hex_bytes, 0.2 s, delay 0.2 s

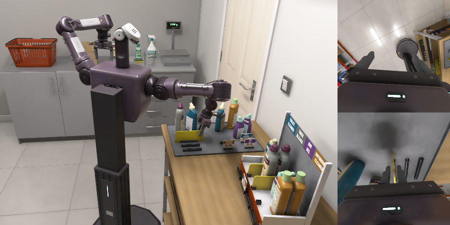R 224 893 1480, -25 97 -4, 14 0 -99, 19. L -428 546 1862, 0 100 0, 93 0 -37, 110. Base. Camera 959, 2 45 89, 100 -3 0

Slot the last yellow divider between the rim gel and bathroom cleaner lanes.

800800800800800800FFF800800800800800800000800800800
